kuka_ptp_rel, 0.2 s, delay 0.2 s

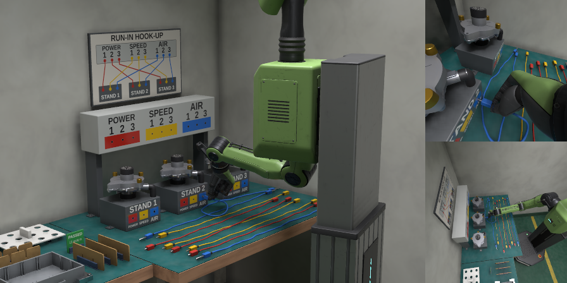R joints 10 29 92 -90 113, 503 -427 49, 43 10 -90, -25 -94 -23, 0, tips 14 39 125, 16 55 126, 7 44 67, -10 41 59. Torso joints 714. Base. Camera -567 1564 733, 46 -86 -21, -88 -47 -1

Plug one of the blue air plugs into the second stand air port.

PTP_REL {A1 0.69, A2 -0.06, A3 -0.51, A4 -0.11, A5 0.14}
SET_index({index_x 0.5, index_y -1.0, index_z -0.8})
SET_middle({middle_x 0.0, middle_y -0.1, middle_z 1.3})
